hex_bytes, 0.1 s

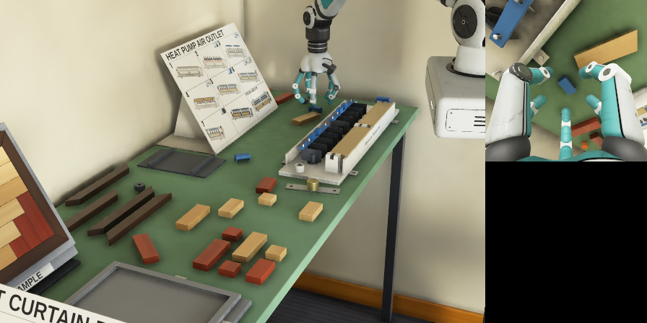R 213 642 1969, 0 100 0, -83 0 56, 74, tips 0 -45 147, 43 -14 146, 27 37 147, -26 36 146, -43 -14 147. Base. Camera 688, -1 40 92, 100 3 0

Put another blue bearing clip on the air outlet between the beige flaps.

7F97F681D8008008008E88008337FF7D880C8017E77D880181C7E680183580C801800800800
